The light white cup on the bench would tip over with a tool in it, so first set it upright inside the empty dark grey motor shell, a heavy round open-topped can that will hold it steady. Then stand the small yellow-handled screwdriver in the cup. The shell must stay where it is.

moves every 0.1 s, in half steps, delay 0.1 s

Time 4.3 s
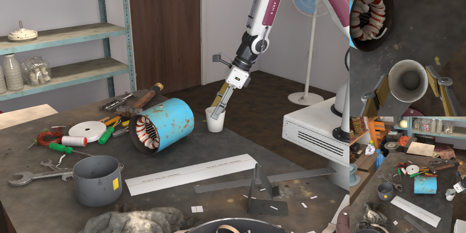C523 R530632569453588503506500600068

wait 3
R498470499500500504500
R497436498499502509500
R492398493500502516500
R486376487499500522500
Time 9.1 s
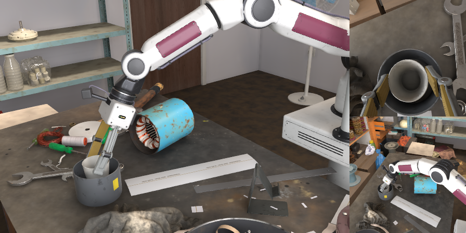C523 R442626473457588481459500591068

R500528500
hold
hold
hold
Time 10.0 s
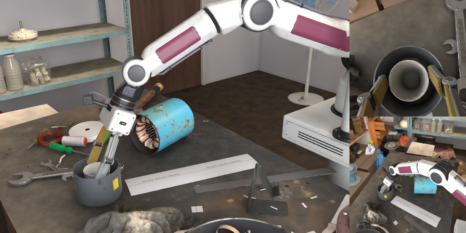C523 R442626473457588481459500591078

R504438604508494498500
R507456627508494498492
R507472643510492499500
R507484650510492499485
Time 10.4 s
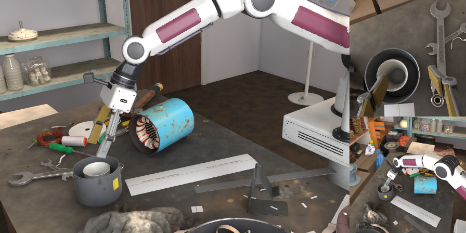C523 R442617488458589483457496590078

R504490651511492497500
R506494652511492497483
R507496650511492497500
R507496650511492497493
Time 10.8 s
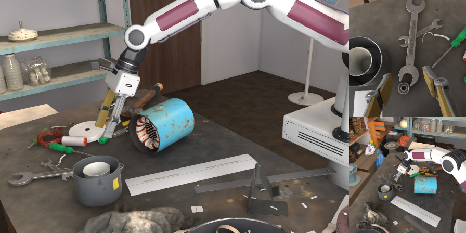C523 R443615509459590486453493588056

R507498650511492497500
R506498652511492497493
R506498652511490497500
R506498652509490496493
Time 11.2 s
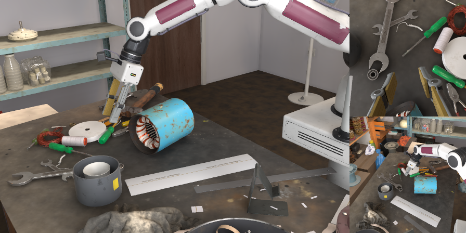C523 R444615532461591489449489585041

R507504650509490496500
R507512650509492496500
R507524647509492496500
R507540643507492495500
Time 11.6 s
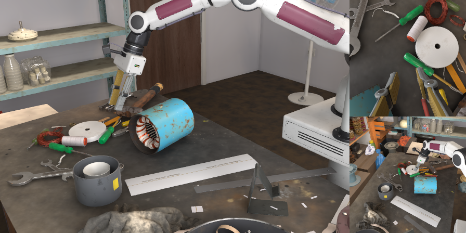C523 R445615558464593491444485581034

R506560624506492497500
R505578603505494499500
R504586569505494499500
R500584544
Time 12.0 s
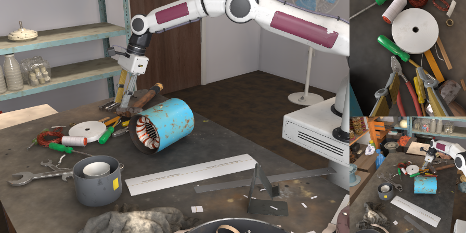C523 R446623575466594493440484579034

R501562522
R499536509
hold
hold
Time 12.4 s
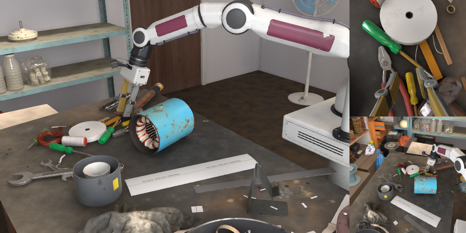C523 R447633581466594493439483577034

hold
R500500500
R500502500500500500487
R498514499
R497526501
R494538499501498503500
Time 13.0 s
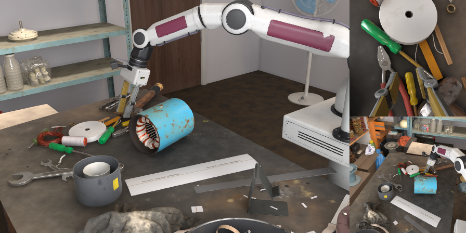C523 R446635581466594494439483577034

R491540499
R491538499
R492534502499500502500
R495528504
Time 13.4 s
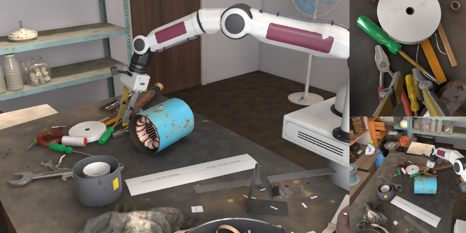C523 R445640581465594494438482577021

R499522506
R503516506501500498500
R508512507502500497500
R509510505
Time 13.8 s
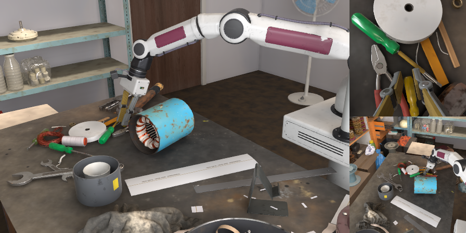C523 R445643581465593493439482577021

R507506504
hold
R503502502501500498479
hold
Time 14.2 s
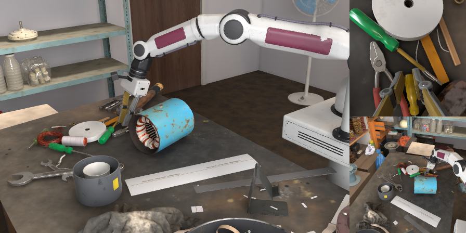C523 R445644582466594494438482577020

hold
hold
R501502498
hold
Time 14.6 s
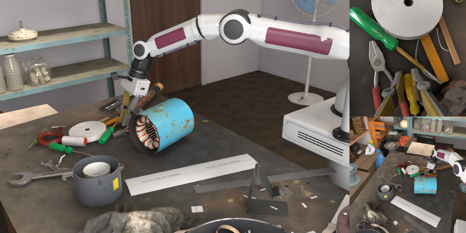C523 R446644582466594495438482577016

hold
R507482492
R510458487
R508424486496500502500
R504398489494500506500
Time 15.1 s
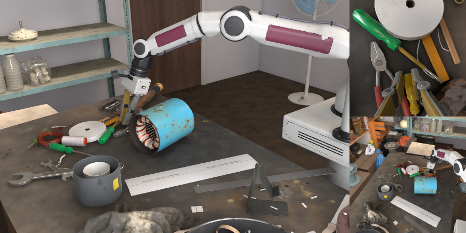C523 R447640581466594494438482577016

R500376484488500512500
R498362476485500514500
R495358458480498518500
R492362438477498519500
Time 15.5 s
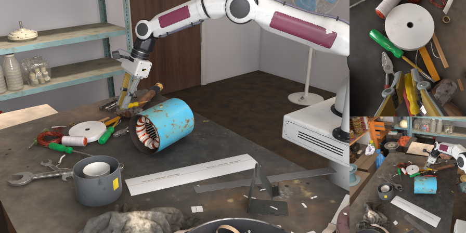C523 R447623578461591490440483578016

R489376415475498523500
R489390396475498523500
R488410377474498524500
R488426366474498524500
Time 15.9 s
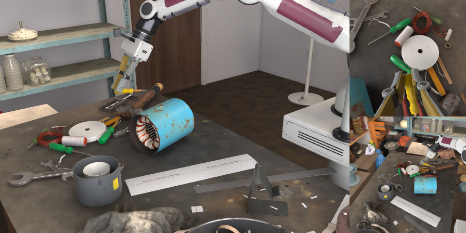C523 R445602563449583477441486579016

R486444357471498525500
R486456353471498525500
R486464350471496525500
R486468350473496526500
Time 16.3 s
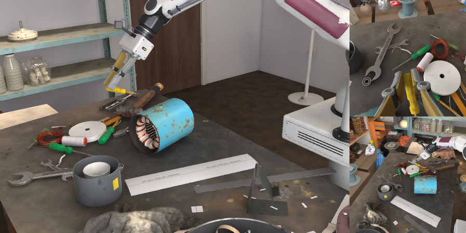C523 R443595544440573466442489580016

R486470350473498526500
R486470350473498526500
R487470349473498526500
R488468350473498526500
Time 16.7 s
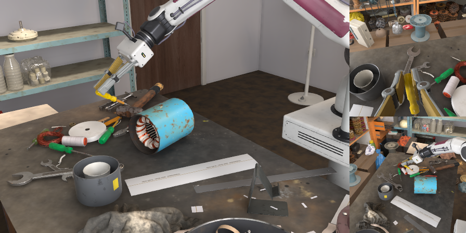C523 R440590520432559456442493581016

R488470350473498526500
R486474350474498524500
R486480350474498524500
R486490350475498523500
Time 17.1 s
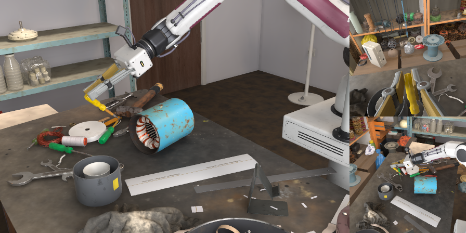C523 R438586497426542448441496581016

R488510358476498521500
R489528373479500520500
R491550404483500518500
R493560436486500515500
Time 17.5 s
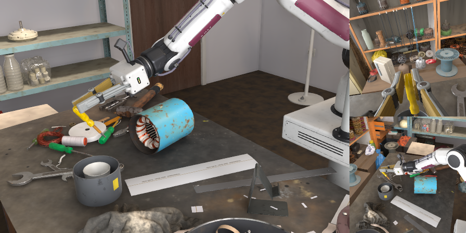C523 R436587475422528443441499581016

R496550467490500508500
hold
hold
R501504498
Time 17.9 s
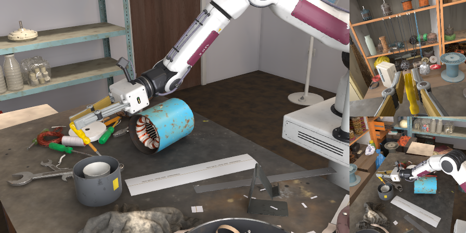C523 R436594469421521442441500581016

hold
hold
R503530499
R503560499
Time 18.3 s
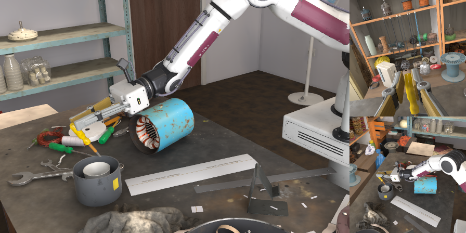C523 R436595469421521442441500581016

R503590499
R502602501
R502600501
R502590501
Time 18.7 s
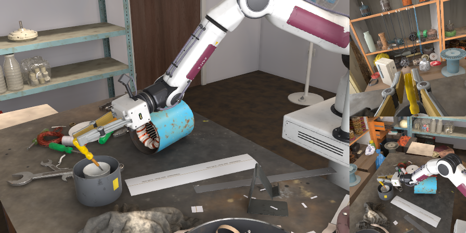C523 R436607469421521442441500581016

R500570500
R500552500
R500530500
R500516500
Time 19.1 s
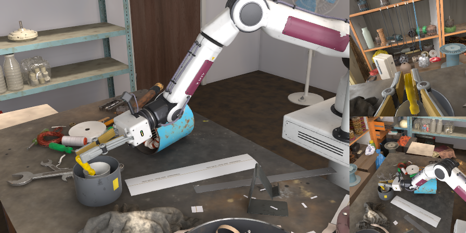C523 R436619469421521442441500581016

hold
hold
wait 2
R500500500502498501518
hold
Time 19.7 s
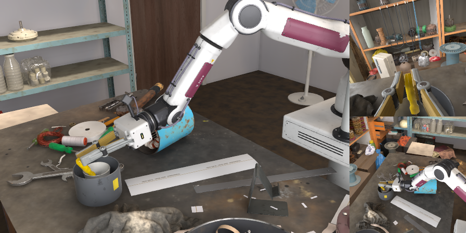C523 R436620469421521442441500581016

hold
R500500500500500500500
hold
hold
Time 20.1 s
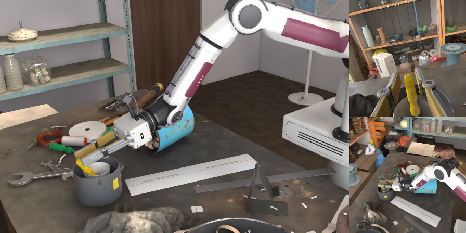C523 R436620469422521442440500580034

R510494506500500500511
R525482517
R544464532501500498515
R556444542505500491500
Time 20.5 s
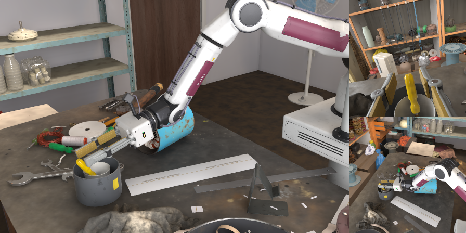C523 R439618471421521442441500580058

R563428546510500487500
R565418547513500482500
R562416545513500482500
R555420541513500482500
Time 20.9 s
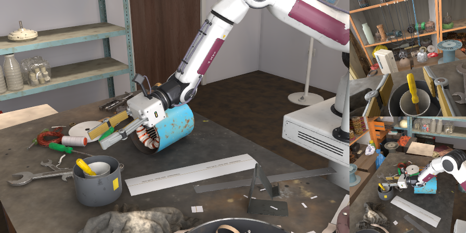C523 R447608477423528443441500581060

R542436531511500485500
R525460521
hold
hold
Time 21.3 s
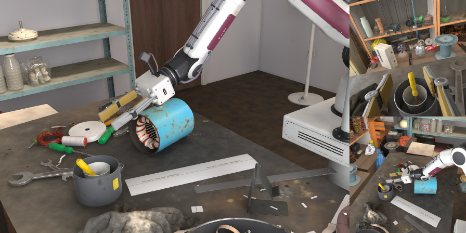C523 R454598482425537445441500581060

hold
R500498500
hold
hold
